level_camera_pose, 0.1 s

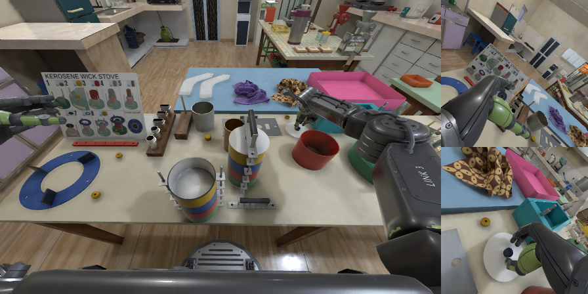R 406 499 576, 0 100 0, 81 0 59, 36, tips 15 22 124, 23 73 125, 6 72 125, -10 40 66, -21 39 60. L -373 195 276, 66 31 68, 73 -4 -68, 96, tips 15 12 123, 21 -106 124, 4 -106 125, -13 -107 122, -28 -104 102. Base. Camera 543, 0 76 65, 100 0 0
R601625394500600500581500559036t500500500i500500500m500500500r500500500l500500500 L407549319566531568573496432096t500500500i500500500m500500500r500500500l500500500 B500500500

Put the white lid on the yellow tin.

R602629394500600500582500557030t500503500i500497500m500496500l501500499 L407549319566531568573496431096
